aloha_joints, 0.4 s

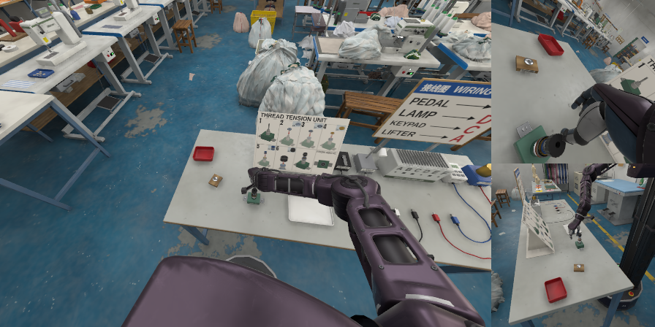R joints 64 1 -119 71 26 -37 77, 466 133 103, 0 0 -100, 79 61 0, 24, tips 10 16 104, 13 68 105, 5 37 62, -9 34 55, -18 33 50. Torso joints 871. Base. Camera 119 26 781, 52 21 -82, 37 -93 0
[1.116, 0.020, -2.070, 1.243, 0.448, -0.647, 1.346, 0.30, 0.010, 0.016, 0.104, 0.013, 0.068, 0.105, 0.005, 0.037, 0.062, -0.009, 0.034, 0.055, -0.018, 0.033, 0.050, 0.871, 0.000, 0.000, 0.000]

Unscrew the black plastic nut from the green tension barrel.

[1.098, 0.024, -2.062, 1.303, 0.397, -0.708, 1.388, 0.36, 0.014, 0.010, 0.104, 0.013, 0.068, 0.105, 0.005, 0.037, 0.061, -0.009, 0.034, 0.055, -0.017, 0.033, 0.050, 0.871, 0.000, 0.000, 0.000]
